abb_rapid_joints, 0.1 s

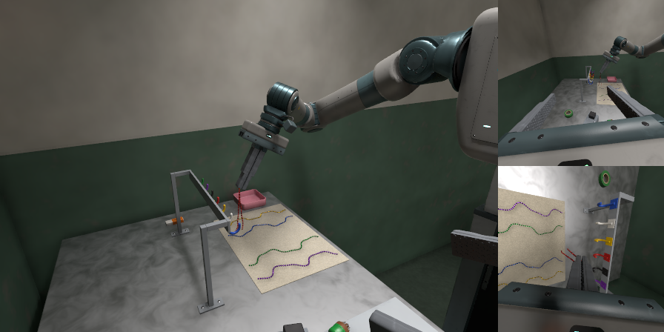R joints -1 63 5 135 -129 89 -44, 493 -453 215, 49 -4 -87, 85 -17 49, 2. L joints 37 38 -23 106 109 -65 137, 602 105 363, 12 -96 -23, -99 -14 6, 128. Torso joints 811. Camera 818 193 537, -45 -82 -35, -87 49 -3
T_ROB_R: MoveAbsJ [-1.4,62.7,4.9,134.7,-128.5,88.9,-43.6], vmax, fine, tool0;
T_ROB_R: g_MoveTo 2.4;
T_ROB_L: MoveAbsJ [37.2,38.4,-23.5,105.8,108.8,-64.9,137.5], vmax, fine, tool0;
T_ROB_L: g_MoveTo 128.0;
Set_torso [811.4];

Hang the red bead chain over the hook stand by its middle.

T_ROB_R: MoveAbsJ [-1.1,64.1,3.6,133.8,-128.1,86.6,-48.8], vmax, fine, tool0;
T_ROB_R: g_MoveTo 0.0;
